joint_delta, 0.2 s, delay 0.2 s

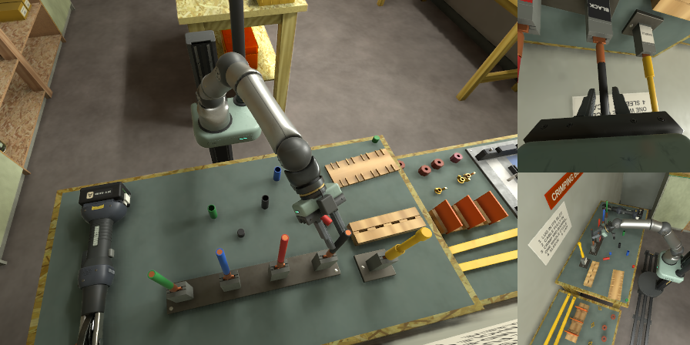R joints -19 35 -7 57 17 32 165, 802 233 1320, 78 31 -55, -36 93 0, 31. Torso joints 577. Base. Camera 958 6 1938, -51 12 -85, 21 98 1

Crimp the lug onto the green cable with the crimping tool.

R500457500547501497494500 B500500500
